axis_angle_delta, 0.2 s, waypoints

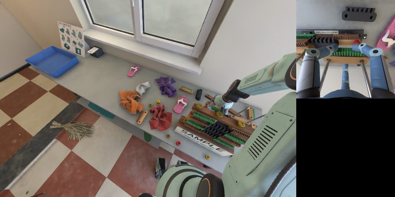R 433 -189 144, 12 -7 -99, 77 64 5, 49, tips 0 -30 145, 26 13 145, -33 18 147. Base. Camera 42 220 774, 54 8 -84, 14 -99 0

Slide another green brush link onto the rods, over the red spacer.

position: 0.0 0.0 -3.6; rotation: -0.41 -0.79 0.45 0.2; gripper: 3.4; thumb: 0.0 0.2 0.0; index: -0.3 0.1 0.0; middle: 1.2 -0.6 -0.3
base: 0.0 0.0 0.0
